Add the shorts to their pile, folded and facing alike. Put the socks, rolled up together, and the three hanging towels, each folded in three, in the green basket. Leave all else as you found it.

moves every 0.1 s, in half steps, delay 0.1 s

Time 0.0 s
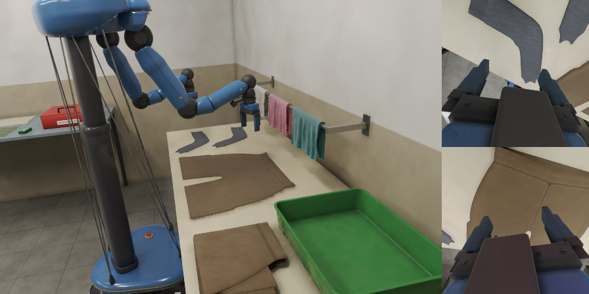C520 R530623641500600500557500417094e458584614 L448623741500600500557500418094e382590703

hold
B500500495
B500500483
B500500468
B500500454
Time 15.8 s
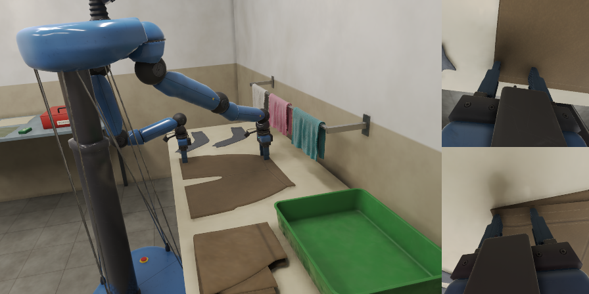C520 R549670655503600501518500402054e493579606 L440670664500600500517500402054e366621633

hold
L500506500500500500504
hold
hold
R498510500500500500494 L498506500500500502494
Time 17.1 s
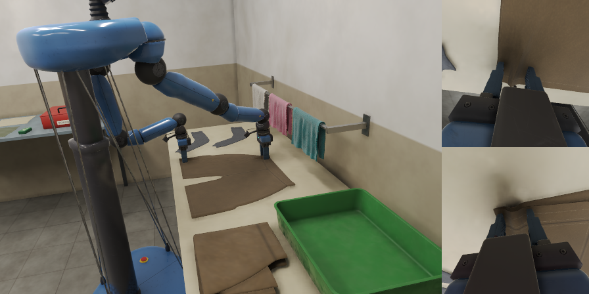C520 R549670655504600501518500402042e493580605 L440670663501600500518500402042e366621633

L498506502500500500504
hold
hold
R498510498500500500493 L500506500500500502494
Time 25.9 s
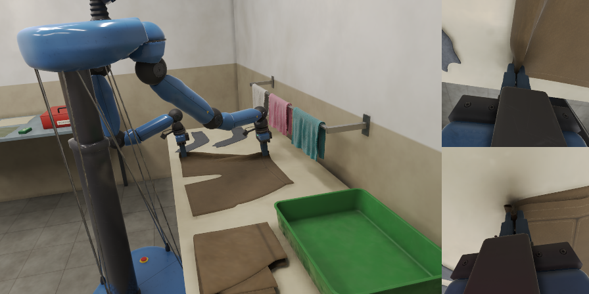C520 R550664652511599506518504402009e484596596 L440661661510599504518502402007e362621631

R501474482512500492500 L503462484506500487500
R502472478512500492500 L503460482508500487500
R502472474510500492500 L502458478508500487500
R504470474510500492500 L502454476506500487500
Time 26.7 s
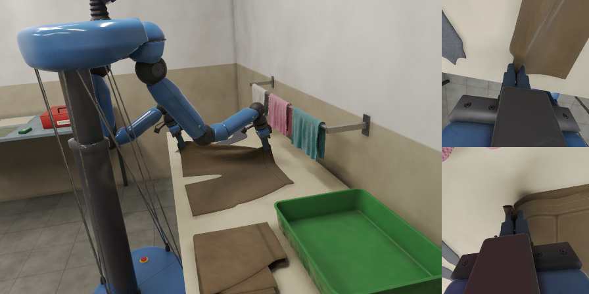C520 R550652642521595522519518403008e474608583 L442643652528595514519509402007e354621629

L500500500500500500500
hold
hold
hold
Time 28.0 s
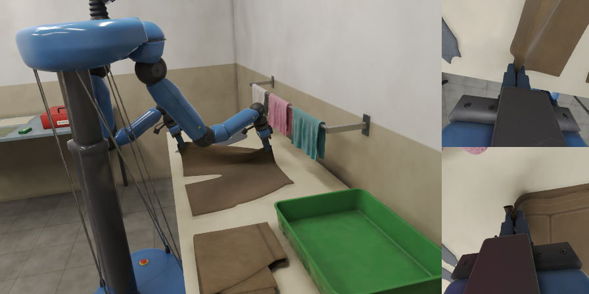C520 R552652635522595521519517403008e476608573 L443644645528595513519508402007e356621619

B474463500
B474464501
B476467501
B480472500
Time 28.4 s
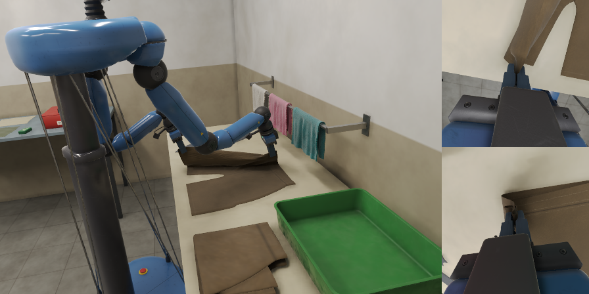C520 R555652615521595522519518403008e479608553 L446643624528595514519509402007e359621600

B485478500
B490485500
hold
hold
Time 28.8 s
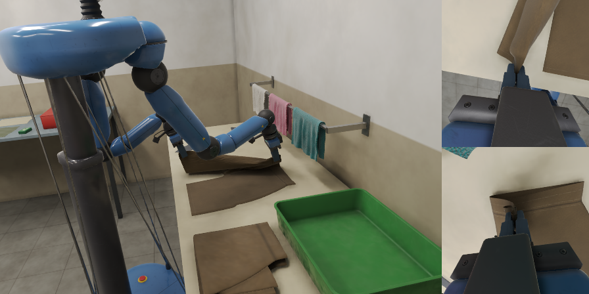C520 R557652604521595522519518404008e481608545 L448643613528595514519509402007e361621591

hold
hold
hold
hold
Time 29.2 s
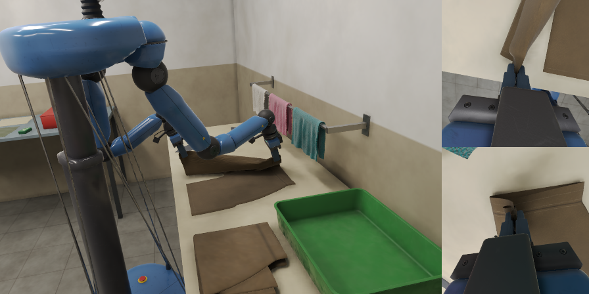C520 R557652606522595521519517403008e481608546 L448644615528595514519509402007e361621592

hold
hold
hold
hold
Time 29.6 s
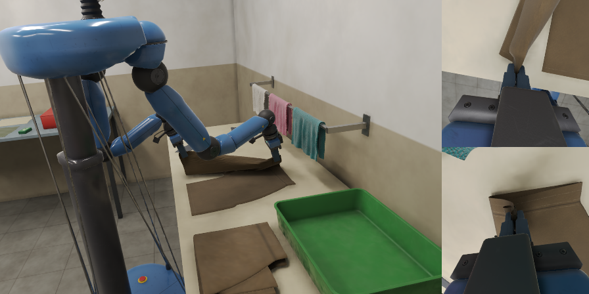C520 R557652605521595521519517403008e481608545 L448643614528595514519509402007e361621591

hold
hold
hold
hold
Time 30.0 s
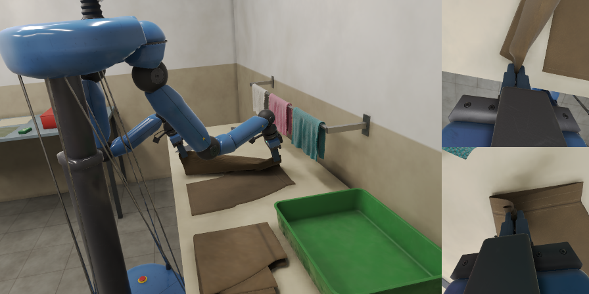C520 R557652605521595521519517403008e481608545 L448643614528595514519509402007e361621592

hold
hold
R500500502 B499499500
R499500504 B499498500
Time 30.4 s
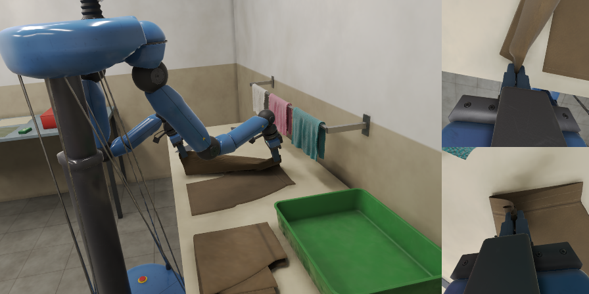C520 R557652605521595521519517403008e481608545 L448643614528595514519509402007e361621591

R499498506 B498497500
R499498508 B497496500
R498500512 B496495500
R496500513 B496494500
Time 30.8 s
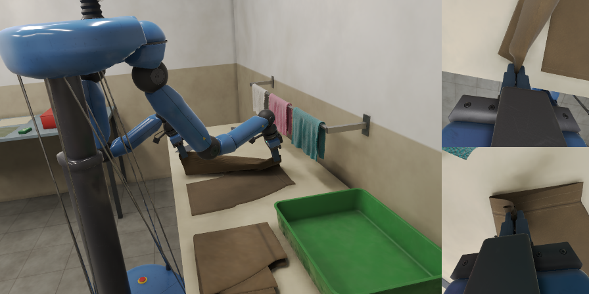C520 R557652605522595521519517403008e482607544 L449643613528595514519509402007e361621589

R495498515 B496493500
R495498517 B495492500
R497500520 B494491500
R496500522 B493491500
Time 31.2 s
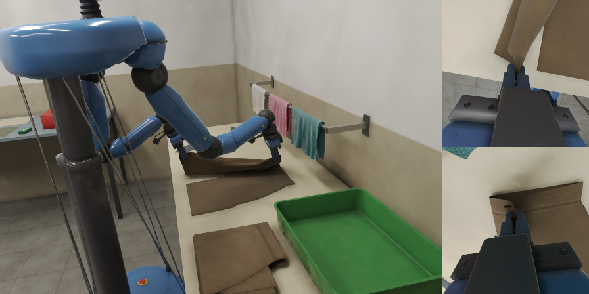C520 R557652605521595521519517403008e483606542 L449643609528595514519509402007e362621585

R496498524 B493490500
R494498525 B493489500
R493500527 B493488500
R495500528 B492488500
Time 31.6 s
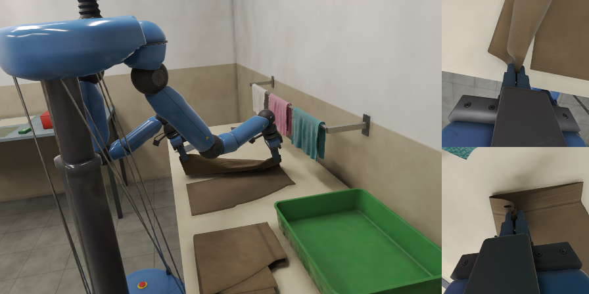C520 R557652605522595521519517403008e485604540 L450643603528595514519509402007e363621580

R495498530 B491488500
R493498531 B491487500
R493498531 B491487500
R493498531 B491487500
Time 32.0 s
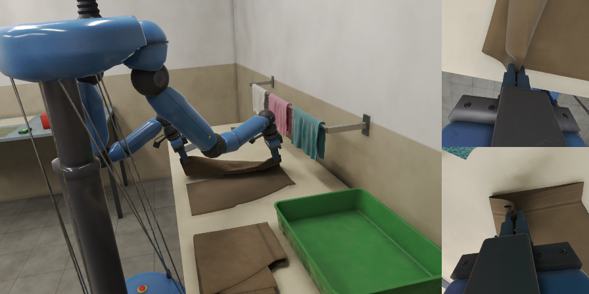C520 R557652605522595521519517403008e487602537 L452643597528595514519509402007e365621573

R493500531 B491486500
R494498533 B491486500
R494498533 B490486500
R493498531 B490486500
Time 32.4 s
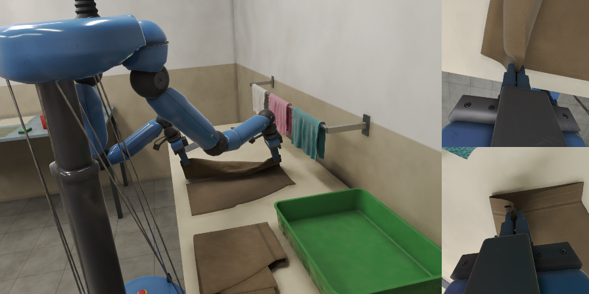C520 R557652605521595521519517403008e489598535 L453643590528595514519509402007e366621566

R493498531 B491486500
R493498531 B491487500
R495500532 B491487500
R493500531 B491487500
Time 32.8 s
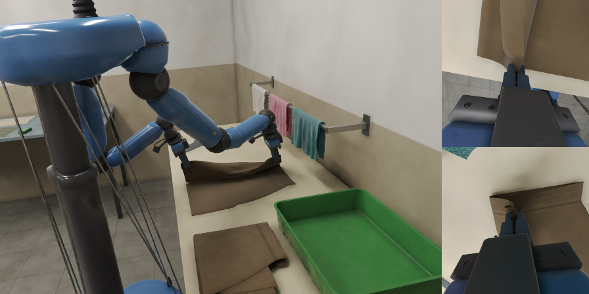C520 R557652605521595521519517403008e492594533 L454643582528595514519509402007e367621559

R493498529 B492488500
R495498528 B492489500
R494498525 B493489500
R494498525 B493489500
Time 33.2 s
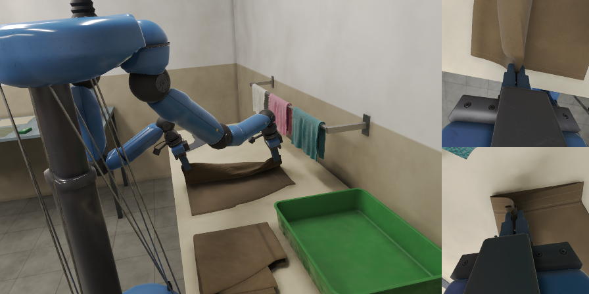C520 R557652605521595521519517403008e494590531 L456643576528595514519509402007e369621553

R494500523 B493490500
R496500522 B494491500
R497498518 B494492500
R497498518 B495493500
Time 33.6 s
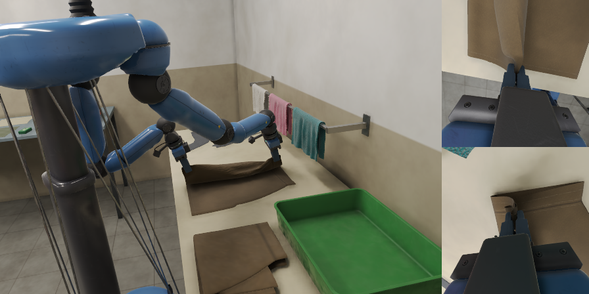C520 R557652605521595521519517403008e496586530 L457643571528595514519509402007e370621548

R495500515 B496494500
R496498513 B497494500
R498498510 B497495500
R499500506 B497496500
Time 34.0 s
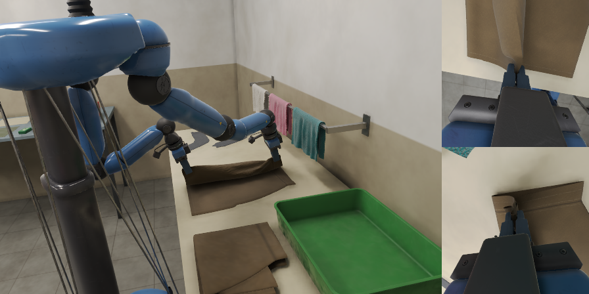C520 R557652605522595521519517403008e497583530 L457643568528595514519509402007e370621545

R499498506
R499498504 B499499500
hold
hold
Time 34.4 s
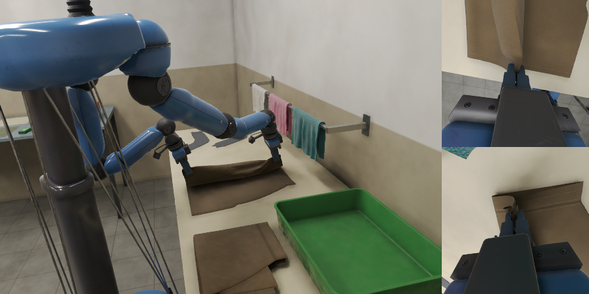C520 R557652605522595521519517403008e497581530 L458643567528595514519509402007e370621544

hold
hold
hold
hold
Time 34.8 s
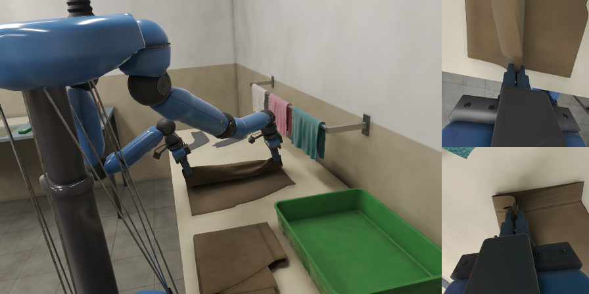C520 R557652605521595521519517403008e497581530 L458643567528595514519509402007e370621544

hold
hold
R503500494504500501500 L504502487502500502500
R504500487506498501500 L509506471503500505500
R505502483508498501500 L510510465503498507500
